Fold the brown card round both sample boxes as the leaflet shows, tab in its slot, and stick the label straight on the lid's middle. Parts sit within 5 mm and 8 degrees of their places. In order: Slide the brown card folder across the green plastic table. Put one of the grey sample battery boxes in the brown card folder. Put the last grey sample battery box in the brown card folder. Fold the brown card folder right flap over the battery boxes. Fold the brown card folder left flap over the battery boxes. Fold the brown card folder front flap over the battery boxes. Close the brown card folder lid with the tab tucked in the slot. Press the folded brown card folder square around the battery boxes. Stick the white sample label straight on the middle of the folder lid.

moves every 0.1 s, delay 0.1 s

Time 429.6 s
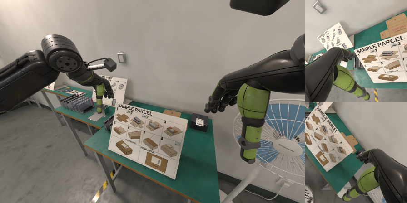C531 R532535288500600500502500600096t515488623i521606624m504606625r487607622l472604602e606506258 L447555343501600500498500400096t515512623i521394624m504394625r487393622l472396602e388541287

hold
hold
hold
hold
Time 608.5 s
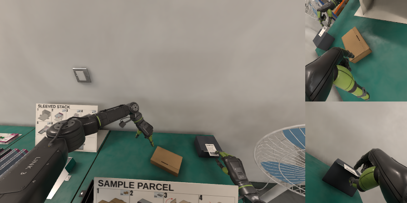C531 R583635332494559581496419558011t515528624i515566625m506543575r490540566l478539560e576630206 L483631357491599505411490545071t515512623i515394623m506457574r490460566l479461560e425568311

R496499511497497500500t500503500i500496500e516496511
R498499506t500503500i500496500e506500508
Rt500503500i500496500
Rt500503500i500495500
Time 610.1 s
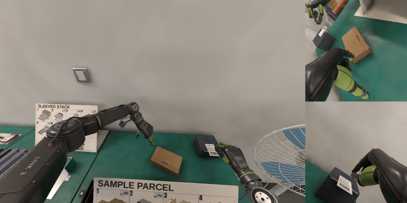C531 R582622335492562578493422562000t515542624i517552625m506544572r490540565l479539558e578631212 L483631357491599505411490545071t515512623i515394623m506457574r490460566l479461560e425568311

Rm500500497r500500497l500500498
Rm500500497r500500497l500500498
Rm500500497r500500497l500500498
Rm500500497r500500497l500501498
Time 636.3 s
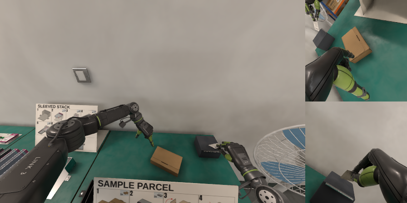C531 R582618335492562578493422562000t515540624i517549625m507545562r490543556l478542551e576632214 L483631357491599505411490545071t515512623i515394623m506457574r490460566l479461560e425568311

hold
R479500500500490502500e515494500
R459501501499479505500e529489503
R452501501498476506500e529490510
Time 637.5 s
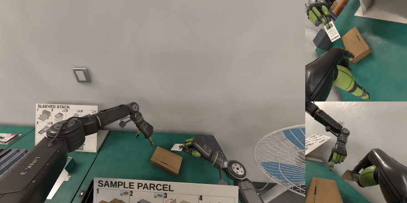C531 R532621336427556540463420547000t515540624i517550625m507545562r490543556l478542551e585630234 L484631357491599505411490545071t515512623i515394623m506457574r490460566l479461560e425568311

R471512501499486503500 L499499499501501500500
R481517500499491502500
R491520499 L499499499500500500500
R497514499500499500500
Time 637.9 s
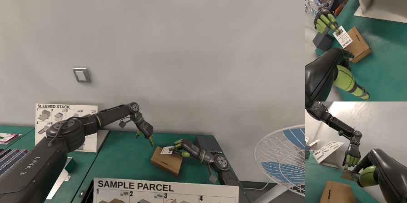C531 R522626336419554525459419541000t515540624i517550625m507545562r490543556l478542551e580631244 L484632357491599506412489546071t515512623i515394623m506457574r490460566l479461560e425567310

L500498498
R500499499
L500499499
hold
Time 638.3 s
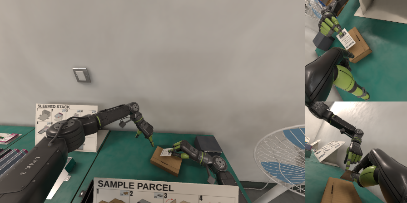C531 R521630336419553524458419540000t515540624i517550625m507545562r490543556l478542551e578632244 L484631357491599505412489546071t515512623i515394623m506457574r490460566l479461560e425567310

hold
hold
L499500500
hold
L500499499
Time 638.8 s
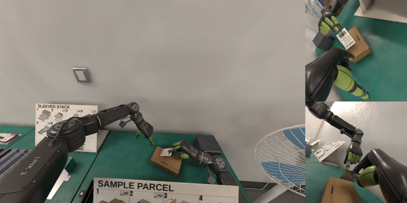C531 R521630336419554524458419541000t515540624i517550625m507545562r490543556l478542551e578632244 L483632357491599505412489546071t515512623i515394623m506457574r490460566l479461560e425568311

hold
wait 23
Rt505515495
hold
hold
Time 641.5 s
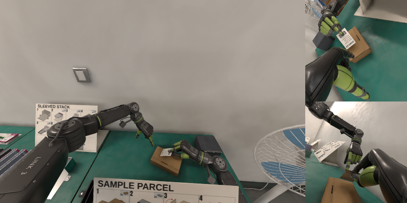C531 R521630336419554525458419541000t515540624i517550625m507545562r490543556l478542551e578632244 L484632357491599505412489546071t515512623i515394623m506457574r490460566l479461560e426568311

hold
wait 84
R498504500 L511500493
R497508501 L522502487
R497510501501500500500 L526503485
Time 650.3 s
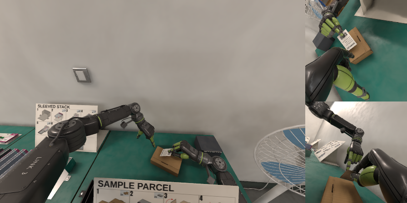C531 R521631336419554524458419541000t516540624i517550625m507545562r490543556l478542551e578632244 L487632356491599505412489546071t515512623i515394623m506457574r490460566l479461560e426568311

R498510501 L523503486
R500509499 L519504488
R503508497 L515505491
R504509497 L510507493
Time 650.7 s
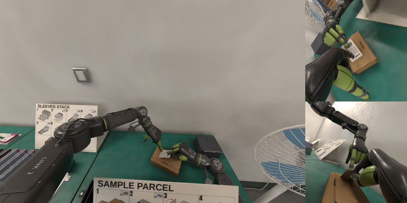C531 R520635336419553525458418540000t516540624i517550625m507545562r490543556l478542551e576633244 L496634351490599505412489546071t515512623i515394623m506457574r490460566l479461560e429569311

R504509497 L506509496
R502506498 L502508498e503502499
L500506498
L500505499501500499500
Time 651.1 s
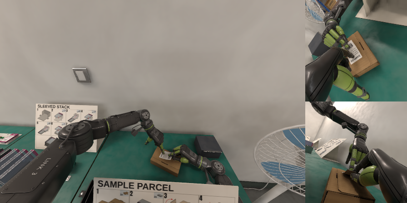C531 R522639336419553525459418540000t516540624i517550625m507545562r490543556l478542551e575633243 L499638349490599505412489546071t515512623i515394623m506457574r490460566l479461560e431571311

L500506499
L499503499
hold
hold
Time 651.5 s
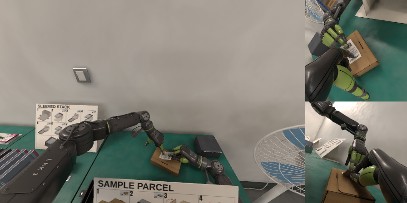C531 R522639336419553525458418540000t516540624i517550625m507545562r490543556l478542551e575633243 L499640349492599506412490546071t515512623i515394623m506457574r490460566l479461560e432572311

hold
Li501501501
hold
hold
R499498499t503511496i501492497 L499503499
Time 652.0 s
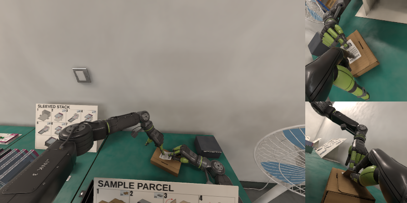C531 R522639336419553525458418540000t516540624i517550625m507545562r490543556l478542551e575633243 L499640350492600506411490545071t515512623i515395624m506457574r490460566l479461560e431572311

R499497499t501504499i500497499 L499506499
R499496499t500499500i500501500 L499506498
R500495500t501497500i500503501
R501496499t501495500i500505501
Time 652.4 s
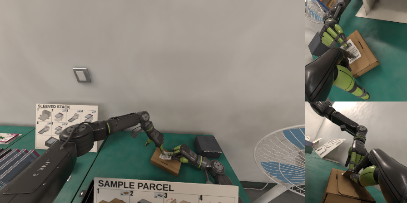C531 R522638336419553525458418540000t515539624i517550625m507545562r490543556l478542551e575633244 L499641350493600505411491546071t515512623i516395624m506457574r490460566l479461560e432573311

R501497499t501491499i498515500m500499505r500500503l500498504
R502498498t501491499i498511500m500498507r500499504l500499503
Rt501493499i499507499m500499508r500498507l501498506 Li500501500
R503498498t501496500m500500506r500499504l501499504 Li500501500
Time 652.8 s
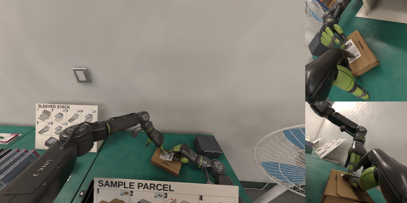C531 R522638336419553525458418540009t514528624i516561626m507543568r490542559l478540554e576633244 L499641349493600505411492546072t515512623i515393623m506457574r490460566l479461560e432573311

R503498497m500500505r500501503l500500503
R504498497t502500500i500499500m500500502r500500502l500500502 Li500501501
R504499497t502502500m500500502r500500502
R505499497t502503500 Li500503501
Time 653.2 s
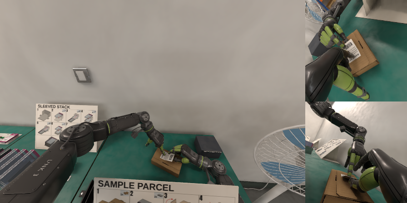C531 R523637335419553525458418540012t515525624i516561626m507543573r490541564l478539558e576633243 L500641349493600505411492546073t515512623i515392623m506457574r490460566l479461560e432573311

R504499497r500499501l501500501
R504498497t502503500r500499501 Li500507503
R505498497 Li500508503
R505498497 Li500510504
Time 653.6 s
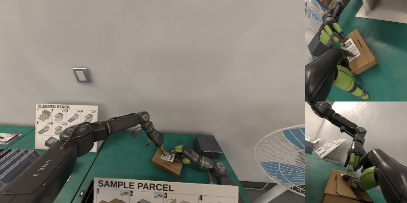C531 R524638335419553525458418540009t515527624i516561626m507543574r490541565l479539559e577633242 L500641349493600505411492546074t515512623i515389622m506457574r490460566l479461560e432573311

R505498497t501502500 Li500510504
R503499498t500503500 Li501510503
Rt499504500
hold
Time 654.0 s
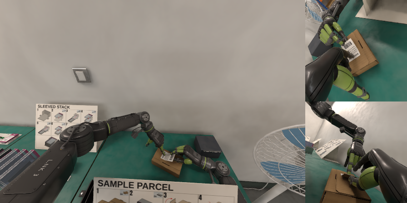C530 R525637334419553525458418540006t516530624i516561626m507543574r490540566l479539559e577633242 L500641349493600505411492546071t515512623i515395624m506457574r490460566l479461560e432573311

Rt499501500 Li501506502
hold
R499499499 Li501505502
Li501504502
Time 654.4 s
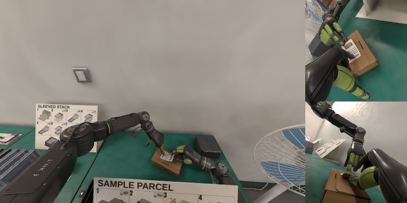C530 R525637334419553525458418540004t515532624i516561626m507543574r490540566l479539559e577633242 L500641349493600505411492546070t515512623i515396624m506457574r490460566l479461560e432573311

hold
hold
hold
R503499497 Li501505502
R508498495500500501500 L497504500i501504502
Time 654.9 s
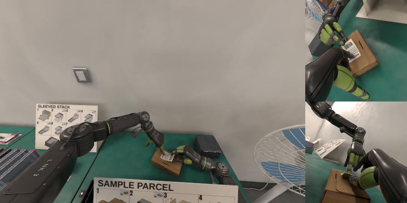C531 R526637334419553525458418540004t515532624i516561626m507543574r490540566l479539559e577633242 L500641349493600505411492546071t515512623i515395624m506457574r490460566l479461560e432573311

R511496493 L498504499
R512493492 L499503499
R515483491 L500495498i500504501
R516474491 L503489496i500503501
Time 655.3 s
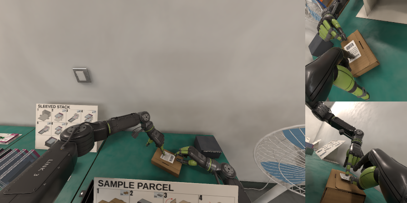C531 R530636332419553525459418540004t515532624i516561626m507543574r490540566l479539559e580632239 L500641349493600505411492546070t515512623i516396624m506457574r490460566l479461560e432573311

R517469490e520492492 L510490492
R516469489 L517497489i500494498
R517468489 L513506491i500494498
R515470490 L506510495i500494498
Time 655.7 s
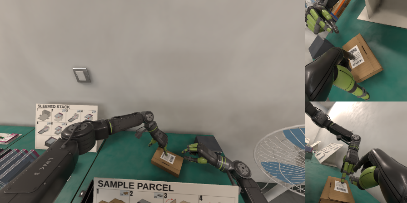C531 R538623327419553525459418540004t515532624i516561626m507543574r490540566l479539559e587629235 L505638346491599506412490546068t515512623i516400625m506457574r490460566l479461560e433572311

R509481494 L501501498
L502492497i499495498e503494502
L509493494e506492502
L515498491
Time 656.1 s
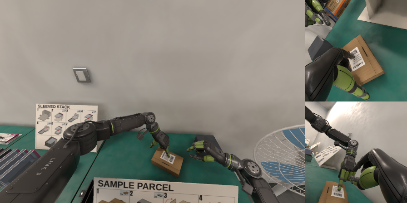C531 R542617325419553525459418540004t515532624i516561626m507543574r490540566l479539559e592627234 L507638345491599506412490546070t515512623i515396624m506457574r490460566l479461560e435572311

L512506492i500498499
L504508496
L497499500
L492491503i500496499
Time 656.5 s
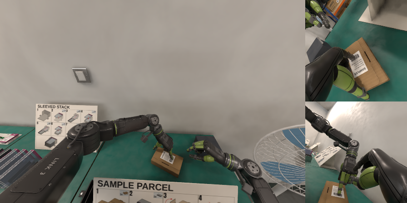C531 R542617325419553525459418540004t515532624i516561626m507543574r490540566l479539559e591627234 L511640343492599506412490546070t515512623i515398625m506457574r490460566l479461560e437572312

L479491510
L468496516
L474506512i500498499
L488510505
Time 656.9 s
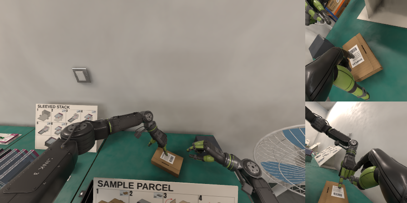C531 R542617325419553525459418540004t515532624i516561626m507543574r490540566l479539559e591627234 L502638348491599506411490545071t515512623i515395624m506457574r490460566l479461560e433571311

L494498502500501501500
L492483504e498488502
L483477509500501501500
L475477512
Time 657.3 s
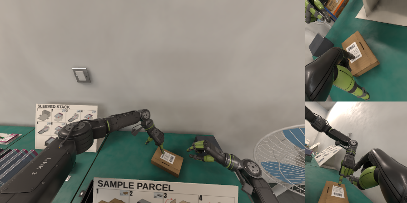C531 R542616325419553525459418540004t515532624i516561626m507543574r490540566l479539559e591627234 L498636350491599506412489546069t515512623i515398625m506457574r490460566l479461560e431571311

L467479516
L461481519
L460483520
L462483519e495491501
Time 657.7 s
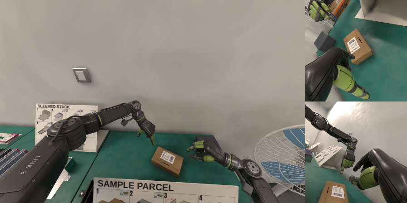C531 R542616325419553525459418540004t515532624i516561626m507543574r490540566l479539559e592627234 L484627357491599506412489547069t515512623i515398625m506457574r490460566l479461560e426567311

L476489511e498493500
L491495503500500500500e501497501
hold
hold
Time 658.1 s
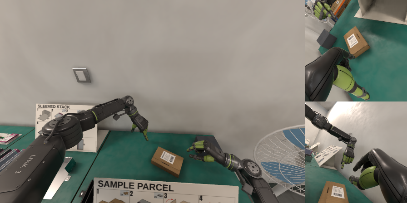C531 R542616325419553525459418540004t515532624i516561626m507543574r490540566l479539559e592626234 L476624362491599505412490547069t515512623i515398625m506457574r490460566l479461560e424564311

hold
hold
hold
hold
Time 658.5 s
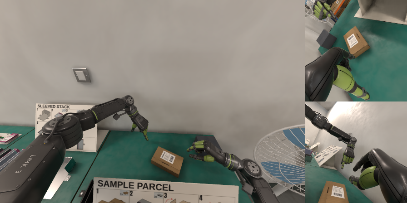C531 R542616325419553525459418540004t515532624i516561626m507543574r490540566l479539559e592627234 L476624362491599505412489547069t515512623i515398625m506457574r490460566l479461560e424564311

hold
hold
hold
hold
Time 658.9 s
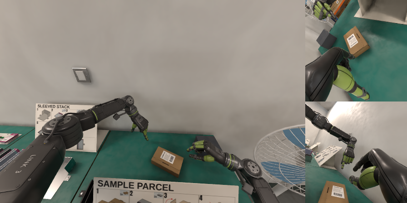C531 R542616325419553525459418540004t515532624i516561626m507543574r490540566l479539559e592627234 L476624362491599505412489547069t515512623i515398625m506457574r490460566l479461560e424564311

done
